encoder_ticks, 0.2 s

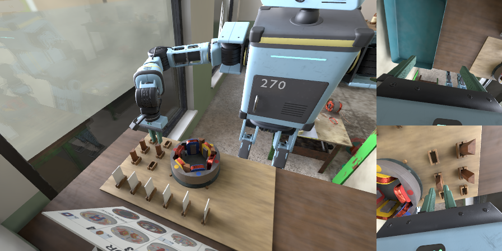R joints 81 78 -76 105 -96 84 27, 402 -462 966, 0 0 -100, 0 -100 0, 21. L joints 116 45 -77 70 -88 115 -154, 530 371 1228, 0 0 -100, 0 -100 0, 110. Torso joints 498. Base. Camera 840 -101 1474, -71 -33 -63, -39 92 -5
2964,2933,1183,3238,952,3006,2354,21,3367,2565,1176,2848,1044,3355,300,110,498,0,0,2048

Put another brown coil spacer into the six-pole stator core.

2962,2932,1182,3239,948,3003,2355,21,3368,2565,1176,2848,1044,3355,300,110,498,0,0,2048
